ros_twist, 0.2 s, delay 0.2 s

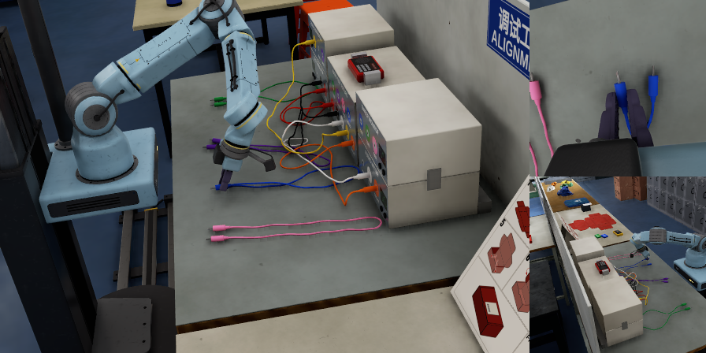R 362 -216 42, -40 0 -92, -3 100 2, 11. Base. Camera 380 -1637 889, 5 86 -51, 99 -13 -11

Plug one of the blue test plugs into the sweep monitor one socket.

twist: {linear: {x: 0.056, y: -0.011, z: 0.113}, angular: {x: -0.03, y: -0.04, z: 1.71}}
gripper: {position: 0.000}
cmd_vel: {linear: {x: 0.000, y: 0.000}, angular: {z: 0.00}}
